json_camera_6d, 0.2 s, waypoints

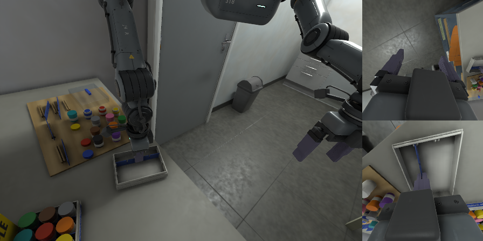R -150 131 593, -14 76 63, 37 63 -68, 1. L 351 89 433, -14 76 63, -99 -5 -16, 94. Base. Camera 527, 14 -76 -63
{"right": {"position": [-0.150, 0.131, 0.593], "rotation": [0.917, -0.142, 0.373, 0.373, 0.634, -0.677], "gripper": 0.001}, "left": {"position": [0.351, 0.089, 0.433], "rotation": [0.091, 0.646, -0.758, -0.986, -0.049, -0.160], "gripper": 0.094}, "base": [0.000, 0.000, 0.000]}

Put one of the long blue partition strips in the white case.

{"right": {"position": [-0.151, 0.132, 0.594], "rotation": [0.917, -0.142, 0.373, 0.374, 0.634, -0.677], "gripper": 0.014}, "left": {"position": [0.351, 0.089, 0.433], "rotation": [0.091, 0.646, -0.758, -0.986, -0.049, -0.160], "gripper": 0.094}, "base": [0.000, 0.000, 0.000]}
